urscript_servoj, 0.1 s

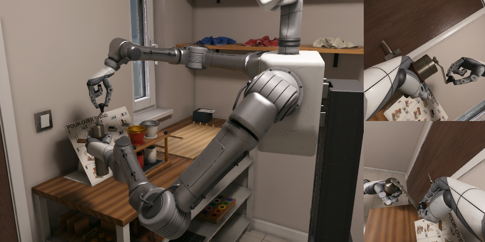R joints 83 45 -64 89 82 -65 23, 749 -67 1257, -9 2 -100, 76 64 -6, 8, tips 16 34 133, 17 68 136, 7 49 68, -11 46 60. L joints 33 31 -39 100 137 17 -5, 716 1 1162, 34 -93 17, -93 -36 -10, 0, tips 18 -41 121, 22 -45 100, 6 -33 92, -9 -28 80. Torso joints 892. Base. Camera 35 1105 1564, 30 -91 -27, -95 -31 -1
servoj([1.4422, 0.7874, -1.1138, 1.5544, 1.4371, -1.1279, 0.4036]) # right
rq_move(234) # right
set_thumb([0.016, 0.034, 0.133]) # right
set_index([0.017, 0.068, 0.136]) # right
set_middle([0.007, 0.049, 0.068]) # right
set_ring([-0.011, 0.046, 0.060]) # right
servoj([0.5710, 0.5375, -0.6808, 1.7447, 2.3991, 0.2927, -0.0805]) # left
rq_move(255) # left
set_thumb([0.018, -0.041, 0.121]) # left
set_index([0.022, -0.045, 0.100]) # left
set_middle([0.006, -0.033, 0.092]) # left
set_ring([-0.009, -0.028, 0.080]) # left
set_torso([0.892])
set_base([0.000, 0.000, 0.0000])

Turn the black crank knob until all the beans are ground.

servoj([1.4414, 0.7880, -1.1139, 1.5587, 1.4375, -1.1285, 0.4067]) # right
rq_move(255) # right
set_thumb([0.018, 0.052, 0.128]) # right
set_index([0.020, 0.050, 0.130]) # right
set_ring([-0.011, 0.045, 0.061]) # right
servoj([0.5822, 0.5471, -0.6948, 1.7498, 2.4217, 0.3128, -0.0873]) # left
set_thumb([0.027, -0.085, 0.099]) # left
set_index([0.020, -0.048, 0.057]) # left
set_middle([0.005, -0.044, 0.057]) # left
set_ring([-0.009, -0.045, 0.050]) # left
set_base([0.000, 0.000, 0.0004])
